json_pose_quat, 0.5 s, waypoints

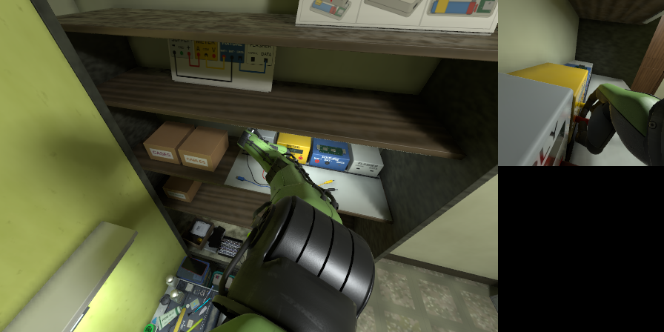R 258 -734 978, -10 -47 -88, -97 -14 19, 0, tips 15 37 105, 19 58 108, 6 45 63, -10 43 56. Base. Head -63 45. Camera 87 -69 1590, 33 -63 -71, -89 -46 0
{"arm": {"position": [0.258, -0.734, 0.978], "rotation": [0.221, 0.747, -0.616, 0.116], "gripper": 0.000, "thumb": [0.015, 0.037, 0.105], "index": [0.019, 0.058, 0.108], "middle": [0.006, 0.045, 0.063], "ring": [-0.010, 0.043, 0.056]}, "base": [0.000, 0.000, 0.000], "head": [-1.093, 0.787]}

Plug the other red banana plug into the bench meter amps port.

{"arm": {"position": [0.259, -0.739, 0.980], "rotation": [0.217, 0.747, -0.617, 0.122], "thumb": [0.020, 0.051, 0.098], "index": [0.021, 0.043, 0.099]}, "head": [-1.091, 0.786]}
